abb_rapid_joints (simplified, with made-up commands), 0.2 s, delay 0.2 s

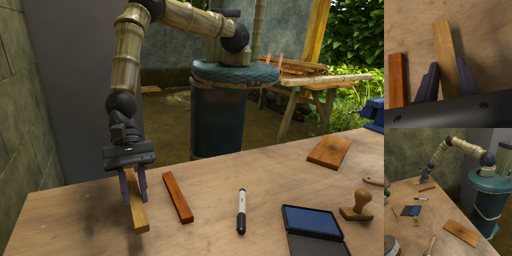R joints 67 72 28 85 -127 -16 -122, 563 -395 52, 66 11 -74, 18 -98 1, 26. Torso joints 838. Camera 963 -357 386, -90 19 -39, 20 98 1
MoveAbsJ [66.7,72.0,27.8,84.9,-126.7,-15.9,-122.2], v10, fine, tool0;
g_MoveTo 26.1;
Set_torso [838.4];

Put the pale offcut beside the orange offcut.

MoveAbsJ [66.6,72.1,27.9,84.8,-126.7,-15.8,-122.3], v20, fine, tool0;
g_MoveTo 0.0;
